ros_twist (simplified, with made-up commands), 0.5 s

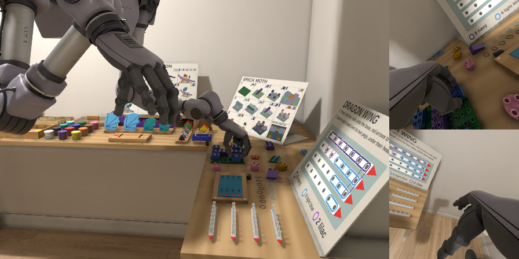R 451 -330 307, 0 0 -100, 100 0 0, 96, tips 15 -12 123, 26 105 124, 5 106 125, -16 106 122, -40 102 103. L 384 296 29, 2 -1 -100, -93 -37 -2, 25, tips 15 -27 124, 22 -68 125, 5 -68 125, -12 -43 55, -28 -40 51. Base. Camera 785 -767 414, -46 85 -25, 88 48 -1

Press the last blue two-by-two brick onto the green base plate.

right_twist: {linear: {x: 0.000, y: 0.000, z: 0.000}, angular: {x: 0.00, y: 0.00, z: 0.00}}
right_gripper: {position: 0.096}
right_thumb: {thumb_x: 0.000, thumb_y: 0.000, thumb_z: 0.000}
right_index: {index_x: 0.000, index_y: 0.000, index_z: 0.000}
right_middle: {middle_x: 0.000, middle_y: 0.000, middle_z: 0.000}
right_ring: {ring_x: 0.000, ring_y: 0.000, ring_z: 0.000}
right_little: {little_x: 0.000, little_y: 0.000, little_z: 0.000}
left_twist: {linear: {x: -0.003, y: -0.002, z: -0.021}, angular: {x: 0.00, y: 0.00, z: 0.00}}
left_gripper: {position: 0.010}
left_thumb: {thumb_x: 0.000, thumb_y: 0.000, thumb_z: 0.000}
left_index: {index_x: 0.000, index_y: 0.000, index_z: 0.000}
left_middle: {middle_x: 0.000, middle_y: 0.000, middle_z: 0.000}
left_ring: {ring_x: 0.000, ring_y: 0.000, ring_z: 0.000}
left_little: {little_x: 0.000, little_y: 0.000, little_z: 0.000}
cmd_vel: {linear: {x: 0.000, y: 0.000}, angular: {z: 0.000}}
